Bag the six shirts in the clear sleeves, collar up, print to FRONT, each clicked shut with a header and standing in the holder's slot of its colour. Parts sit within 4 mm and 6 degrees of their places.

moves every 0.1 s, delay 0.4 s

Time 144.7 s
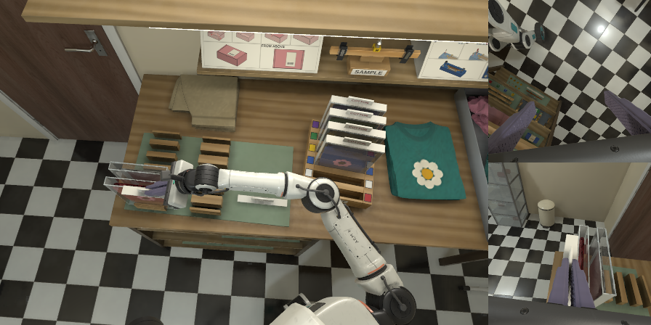C567 R421740331424564508511500599005e547704315 L399734188500600510421506439128e454667233

B505500500
B517500500
B532500500
B545500499
B550500499
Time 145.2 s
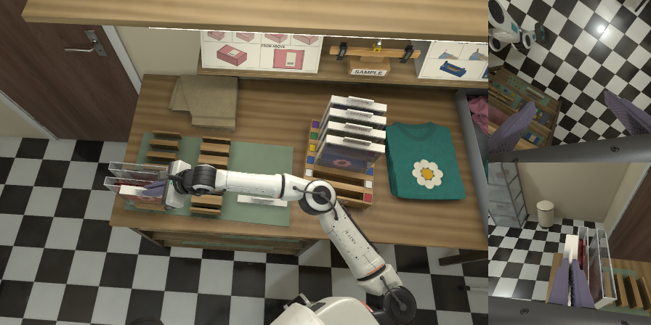C567 R421740332424564508511500599005e546705316 L399734189500599510421506439128e453667234

B546500500
B535500500
B519500500
hold
hold
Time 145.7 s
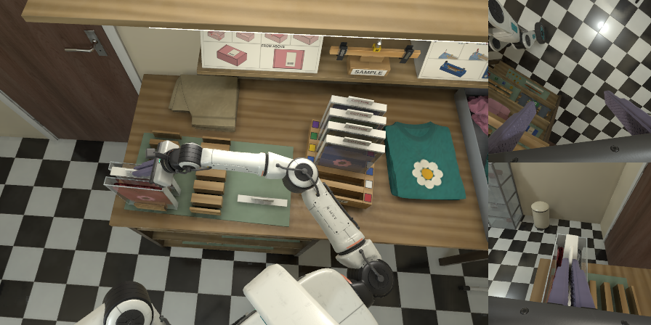C567 R407741354424564508511501599005e534705334 L385735210500600510421506439128e441667253

hold
hold
hold
hold
hold
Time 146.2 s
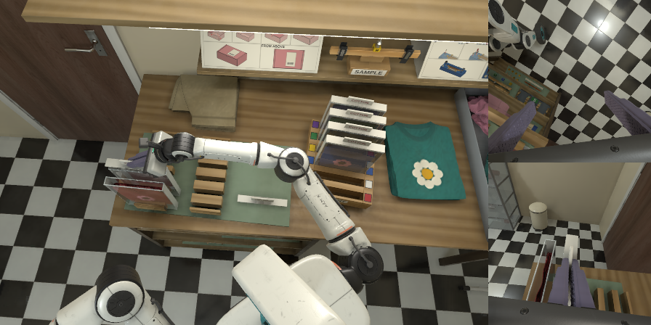C567 R406740355424564508511500599005e531704338 L384734211500600510421506440128e438667257

hold
hold
R499504500
R499508501
R499510501
R499510501
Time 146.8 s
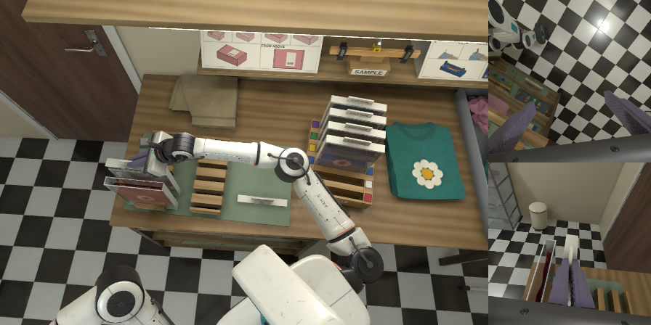C567 R406740355424564508511500599005e531705338 L384734211500600510421506440128e438667257

R499510500
R499509500
R499513500
R498517500
R497521500
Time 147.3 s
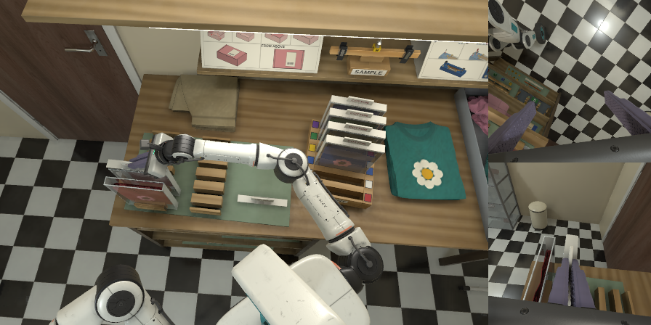C567 R405745356424564508511500599005e531707339 L384734211500600510421506440128e438667257

R497526501500500499500
R497527501
hold
hold
R497519501
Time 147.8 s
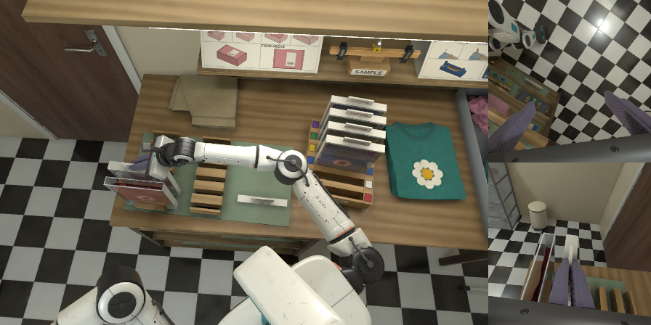C567 R405747356423564509511500599005e530709338 L385734211500599510421506440128e438667257

R497509501
R498491501
R499471500500500500500
R502454499
R508455498
R520471499
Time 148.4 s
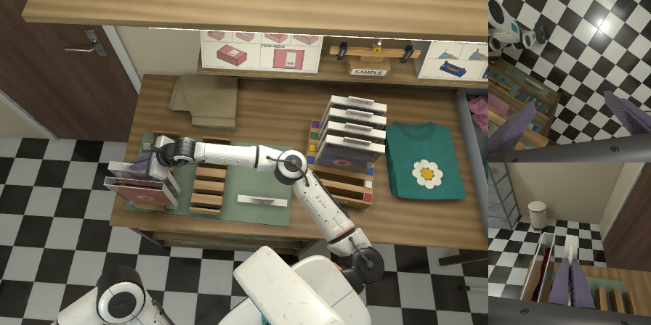C567 R405747356424564508511500599005e530708338 L384735211500600510421506439128e438667257

R534488500
R547497502
R553499504499500500500
R555500505
R554500505500500500500
